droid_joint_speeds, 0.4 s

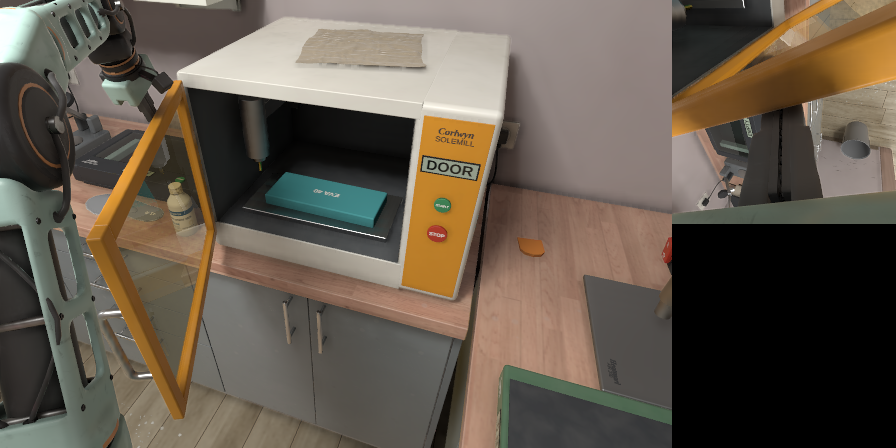R joints -30 26 -9 67 -4 69 -66, 643 242 484, 34 -1 -94, -94 1 -34, 0. Torso joints 406. Camera -43 -250 837, 77 15 -62, 19 -98 0

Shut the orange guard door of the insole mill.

[0.14, -0.10, -0.01, 0.16, 0.04, -0.07, -0.14, 1.00, 0.000]
